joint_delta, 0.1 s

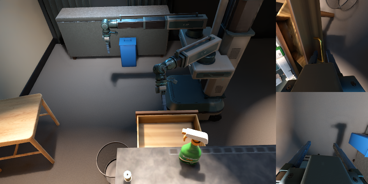R joints 0 154 190 0 -90 0, 794 -170 618, 0 0 -100, 0 -100 0, 80. L joints 34 2 23 -40 -74 -26, 379 564 680, -11 66 -74, 0 -75 -67, 31. Torso joints 368. Camera 528 1228 1551, 1 -68 -73, -100 1 -2

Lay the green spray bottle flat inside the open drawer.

L493500499487496511500
